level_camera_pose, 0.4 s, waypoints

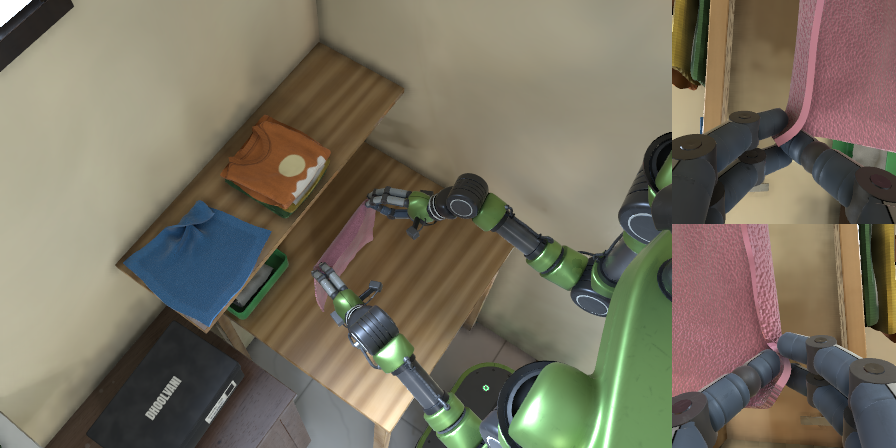R 31 1412 746, -94 21 27, -18 -97 13, 0, tips 0 -10 146, 12 5 147, -12 5 149. L -91 1412 571, -56 21 80, 18 98 -13, 0, tips 0 6 145, 12 -6 147, -12 -1 145. Base. Camera 2493, -4 90 44, 100 4 0
R508853437406521527482403513000t500500500i500500500m500500500 L477853393444521580518598487000t500500500i500500500m500500500 B500500500

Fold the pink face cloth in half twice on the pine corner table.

R507861437406524526479403515000t500516493i500489495m500485493 L477860393444524579521597485000t500486493i500512495m500508496
